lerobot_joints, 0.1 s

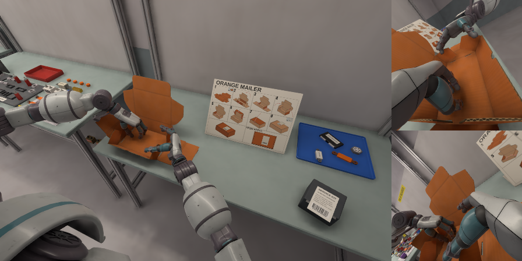R joints 48 51 -45 119 46 -6 82, 630 -31 97, 5 98 -17, 99 -4 10, 119, tips 22 -14 152, 30 130 153, 6 130 154. L joints 87 53 -69 107 86 -57 -26, 669 136 23, 0 0 -100, -30 95 0, 28, tips 21 -33 153, 30 -81 154, 5 -82 154. Torso joints 407. Base. Camera 133 -469 772, 65 29 -71, 38 -92 -3
{"right_j1.pos": 48.2, "right_j2.pos": 51.5, "right_j3.pos": -45.4, "right_j4.pos": 119.2, "right_j5.pos": 46.0, "right_j6.pos": -5.9, "right_j7.pos": 81.9, "right_grip.pos": 100, "right_thumb_x.pos": 22.2, "right_thumb_y.pos": -13.8, "right_thumb_z.pos": 151.9, "right_index_x.pos": 29.7, "right_index_y.pos": 130.0, "right_index_z.pos": 153.4, "right_middle_x.pos": 6.1, "right_middle_y.pos": 129.9, "right_middle_z.pos": 154.4, "left_j1.pos": 87.4, "left_j2.pos": 52.9, "left_j3.pos": -68.9, "left_j4.pos": 107.3, "left_j5.pos": 85.9, "left_j6.pos": -56.6, "left_j7.pos": -26.3, "left_grip.pos": 23, "left_thumb_x.pos": 21.3, "left_thumb_y.pos": -33.5, "left_thumb_z.pos": 152.9, "left_index_x.pos": 29.8, "left_index_y.pos": -81.5, "left_index_z.pos": 154.3, "left_middle_x.pos": 5.3, "left_middle_y.pos": -81.9, "left_middle_z.pos": 154.4, "t1.pos": 407.5, "forward.pos": 0.0, "left.pos": 0.0, "turn_left.pos": 0.0}

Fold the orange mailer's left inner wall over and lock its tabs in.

{"right_j1.pos": 48.8, "right_j2.pos": 51.4, "right_j3.pos": -45.9, "right_j4.pos": 118.7, "right_j5.pos": 46.2, "right_j6.pos": -5.8, "right_j7.pos": 81.9, "right_grip.pos": 99, "right_thumb_x.pos": 21.1, "right_thumb_y.pos": -10.9, "right_thumb_z.pos": 152.4, "right_index_x.pos": 29.7, "right_index_y.pos": 124.0, "right_index_z.pos": 154.4, "right_middle_x.pos": 5.6, "right_middle_y.pos": 126.4, "right_middle_z.pos": 154.4, "left_j1.pos": 86.4, "left_j2.pos": 52.4, "left_j3.pos": -69.7, "left_j4.pos": 106.4, "left_j5.pos": 84.8, "left_j6.pos": -55.8, "left_j7.pos": -26.7, "left_grip.pos": 25, "left_thumb_x.pos": 22.2, "left_thumb_y.pos": -36.9, "left_thumb_z.pos": 153.3, "left_index_x.pos": 29.8, "left_index_y.pos": -90.4, "left_index_z.pos": 156.3, "left_middle_x.pos": 5.8, "left_middle_y.pos": -82.5, "left_middle_z.pos": 154.5, "t1.pos": 406.6, "forward.pos": -0.1, "left.pos": 0.0, "turn_left.pos": 0.0}
